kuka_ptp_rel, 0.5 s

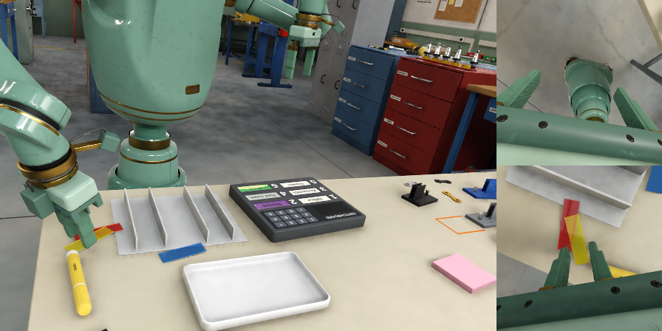R joints 31 78 -50 77 126 -79 -79, 366 -524 22, -1 32 -95, 100 -3 -2, 29. L joints 71 41 -58 126 141 -147 137, 379 172 226, 0 0 -100, 0 -100 0, 110. Torso joints 346. Camera 815 -852 381, -44 82 -38, 85 52 14

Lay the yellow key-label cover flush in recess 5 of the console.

R: PTP_REL {A1 -0.11, A2 -1.13, A3 -0.01, A4 -1.52, A5 -0.37, A6 -0.05, A7 -1.23}
